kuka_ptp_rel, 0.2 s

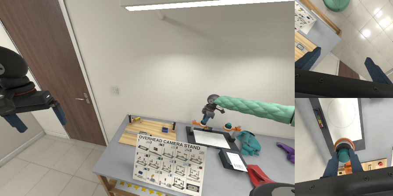R joints 53 88 -68 103 87 -74 -45, 608 -681 207, 2 4 -100, -87 50 0, 26. L joints 107 64 -82 136 -68 100 -106, 500 251 538, 0 0 -100, 0 100 0, 110. Torso joints 862. Base. Camera 147 -29 797, 83 -25 -50, -29 -96 0

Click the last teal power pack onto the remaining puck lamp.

R: PTP_REL {A1 0.00, A2 0.10, A3 0.02, A4 0.12, A5 0.01, A6 0.01, A7 0.03}
R: GRIP(37.3)
L: PTP_REL {A1 0.01, A2 0.12, A3 0.03, A4 0.10, A5 0.01, A6 -0.01, A7 -0.01}
